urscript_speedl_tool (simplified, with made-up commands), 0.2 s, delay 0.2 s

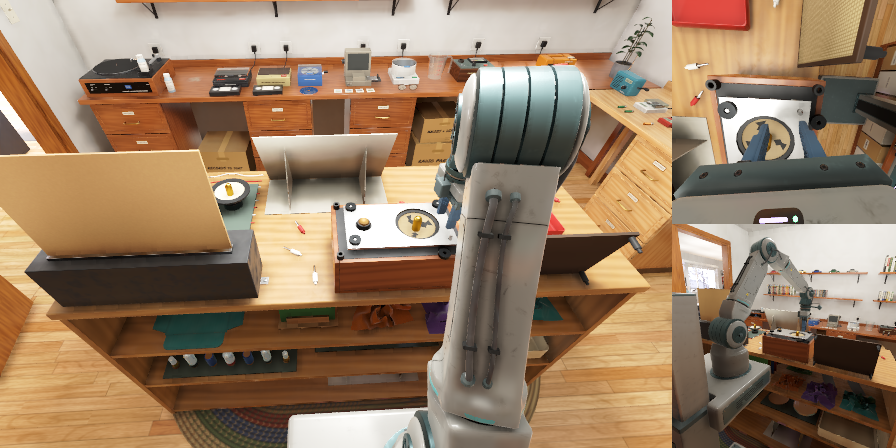R 267 535 567, 0 100 0, 19 0 -98, 42. Base. Head -3 45. Camera 736, 0 70 71, 100 0 0

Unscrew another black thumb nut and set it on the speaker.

speedl(in_tool([-0.027, -0.093, -0.010, 0.03, -0.02, 2.23]), a=5)
rq_move(159)
set_base([0.000, 0.000, 0.00])
set_head([0.00, 0.00])
